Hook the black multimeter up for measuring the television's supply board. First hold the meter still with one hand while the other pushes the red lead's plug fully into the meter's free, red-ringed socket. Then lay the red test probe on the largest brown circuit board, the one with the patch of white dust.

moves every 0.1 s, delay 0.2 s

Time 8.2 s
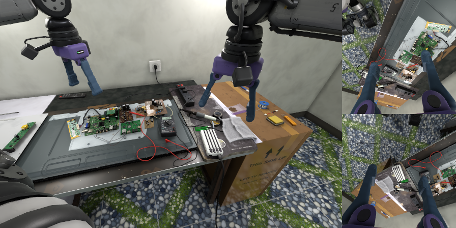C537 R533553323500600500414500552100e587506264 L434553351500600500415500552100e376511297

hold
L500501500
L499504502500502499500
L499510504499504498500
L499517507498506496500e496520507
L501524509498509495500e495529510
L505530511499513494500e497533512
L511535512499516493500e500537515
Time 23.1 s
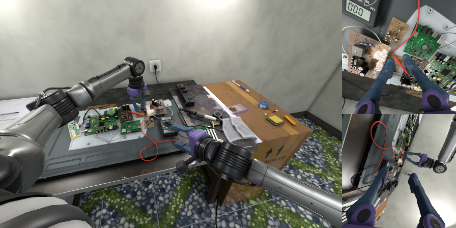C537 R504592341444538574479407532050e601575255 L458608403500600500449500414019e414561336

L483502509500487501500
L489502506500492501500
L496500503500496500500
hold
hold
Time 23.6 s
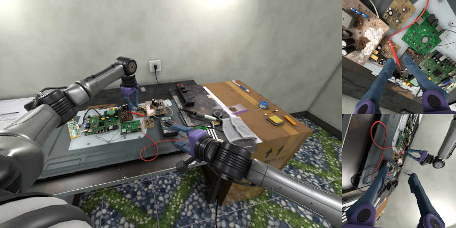C537 R504592341444538574479407532050e601575255 L452608406500600499465499407019e414561336

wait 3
L500500499
hold
hold
L501510504500499500500
L502520508500497500500
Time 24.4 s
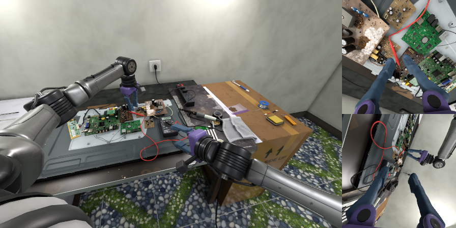C537 R504592341444538574479407532050e601575255 L452608406500600500465500406019e414561336

L502525508500496500500
L500524506
L500519502
L500513501
L500507500
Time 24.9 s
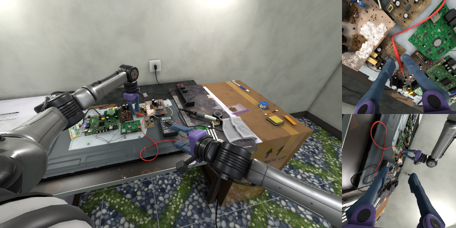C537 R504592341444538574479407532050e601575255 L452620409500600499468499405019e418565337

hold
hold
L500501500
L500501500500499500488
hold
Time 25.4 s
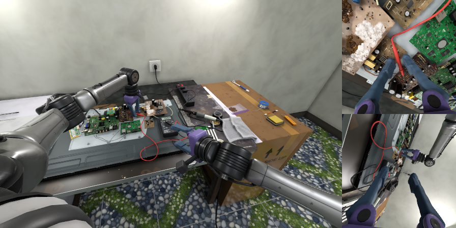C537 R504592341444538574479407532050e601575255 L452621409500600500468500405019e419565337

hold
hold
hold
hold
hold
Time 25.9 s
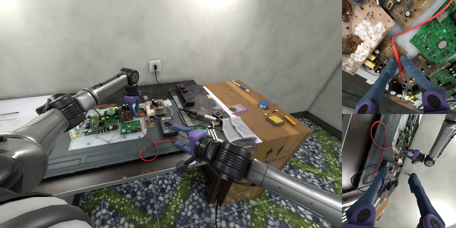C537 R504592341444538574479407532050e601575255 L452621409500600500469500405008e419565337

hold
L500491500500501500500
L500481500500503500500
L502470501500507500500e498486504
L505466502500511500500e501484505
L509475503500515499500e505488505
L512487504499517499500
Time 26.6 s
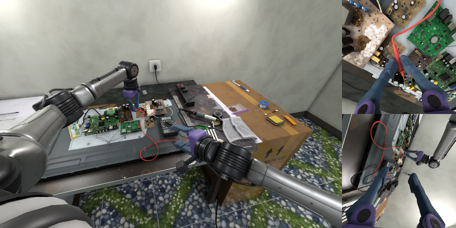C537 R504592341444538574479407532050e601575255 L454608410500600500457500410008e418560338

L513495504499518500500
L514498504499519500500
L514500505500518499500
L514501505500518499500
L514500505500519500500
